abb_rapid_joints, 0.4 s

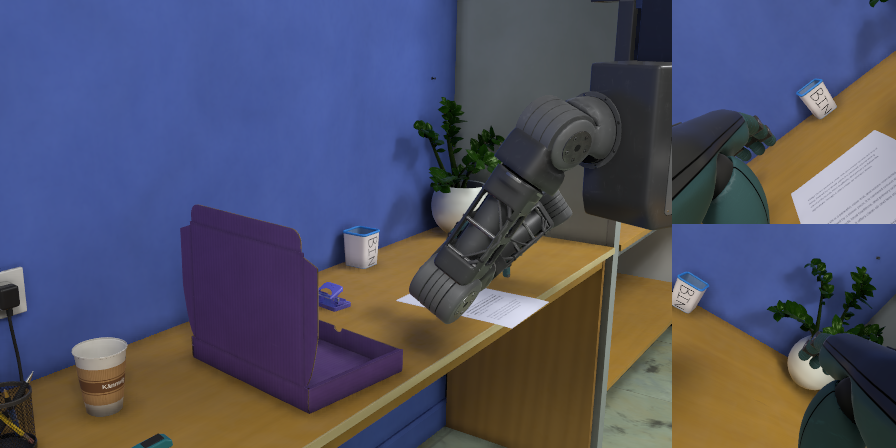R joints -1 53 2 135 41 -68 24, 485 -291 992, 25 5 -97, 95 21 25, 96, tips 15 -37 106, 21 130 107, 4 131 108, -12 130 104. L joints 19 29 -66 131 -30 -103 75, 409 86 882, 35 11 -93, -89 -27 -37, 96, tips 15 26 115, 21 -120 115, 4 -120 117, -12 -120 113. Torso joints 338. Base. Camera -901 1185 1374, 85 -47 -24, -49 -87 -1
T_ROB_R: MoveAbsJ [-1.4,53.1,2.5,134.5,41.4,-67.9,23.9], vmax, fine, tool0;
T_ROB_R: g_MoveTo 96.0;
T_ROB_R: Set_thumb [14.7,-36.7,106.0];
T_ROB_R: Set_index [20.7,129.6,106.6];
T_ROB_R: Set_middle [3.9,130.6,108.0];
T_ROB_R: Set_ring [-12.5,130.5,104.4];
T_ROB_L: MoveAbsJ [19.4,28.7,-66.0,130.6,-30.1,-103.2,75.1], vmax, fine, tool0;
T_ROB_L: g_MoveTo 96.0;
T_ROB_L: Set_thumb [15.3,25.6,115.3];
T_ROB_L: Set_index [21.1,-119.7,115.3];
T_ROB_L: Set_middle [4.1,-119.8,117.1];
T_ROB_L: Set_ring [-12.4,-120.0,113.1];
Set_torso [338.2];
Set_base [0.0,0.0,0.0];

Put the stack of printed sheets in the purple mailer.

T_ROB_R: MoveAbsJ [-1.6,53.2,2.7,134.5,41.5,-67.8,23.8], vmax, fine, tool0;
T_ROB_R: Set_thumb [14.8,-36.8,106.0];
T_ROB_R: Set_middle [3.9,130.6,108.1];
T_ROB_R: Set_ring [-12.4,130.4,104.0];
T_ROB_L: MoveAbsJ [19.4,26.7,-68.0,130.5,-32.4,-105.1,74.8], vmax, fine, tool0;
T_ROB_L: g_MoveTo 95.5;
T_ROB_L: Set_thumb [15.1,26.1,115.0];
T_ROB_L: Set_index [21.0,-120.2,115.1];
T_ROB_L: Set_middle [4.2,-119.9,117.1];
